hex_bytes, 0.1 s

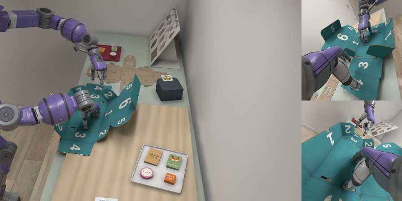R -185 1004 1199, 2 100 1, 18 -2 98, 79, tips 15 -2 124, 20 94 125, 5 92 125, -12 95 122. L -181 958 1468, 2 99 -16, -60 14 78, 55, tips 15 1 124, 15 -94 125, 6 -43 75, -10 -41 66. Base. Camera 1038, 6 58 81, 99 -10 0

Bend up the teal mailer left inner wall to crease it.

8008008008008008005588008008008008008007F680A80E8008008008068407FC7F277B8AF6C0800800800800800800800800800800800800800800800
